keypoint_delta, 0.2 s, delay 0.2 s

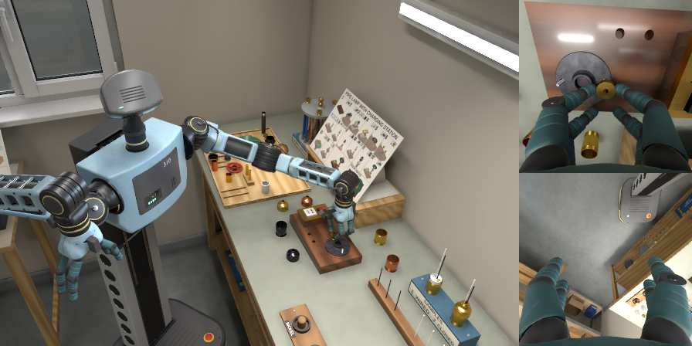R -371 751 648, 0 100 0, 51 0 86, 112, tips 19 -66 131, 19 66 131, -19 66 131, -19 -66 131. L 288 1102 1136, 0 100 0, -36 0 93, 23, tips 19 19 132, 19 -20 131, -19 -18 131, -19 19 131. Base. Camera 1175, 0 59 80, 100 0 0

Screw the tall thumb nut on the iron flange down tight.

R500500500 L499501484528499483473499518t499489496i500515494m500513496r500486495 B500500500
